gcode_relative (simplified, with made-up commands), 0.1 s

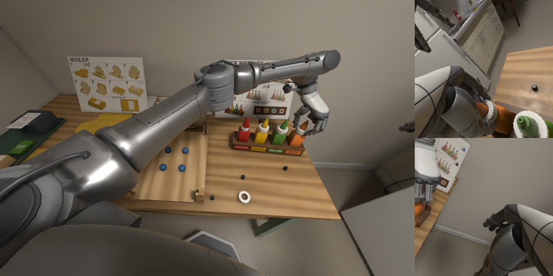R 538 -439 247, 0 0 -100, 100 0 0, 104, tips 9 -10 133, 25 112 135, 6 113 135, -11 113 131. L 640 -211 131, 0 0 -100, 49 87 0, 34, tips 14 -24 134, 26 -73 135, 7 -76 135, -12 -46 60. Base. Camera 129 22 534, 62 22 -75, 33 -94 0

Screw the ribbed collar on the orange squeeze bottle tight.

T2 G91 G1 X-0.1 Y0.0 Z0.3 A0.0 B0.1 C0.8 S20.6
T2 M100 (thumb) 0.0 7.1 1.0
T2 M100 (index) 0.5 -3.5 0.5
T2 M100 (middle) 0.0 -3.0 0.5
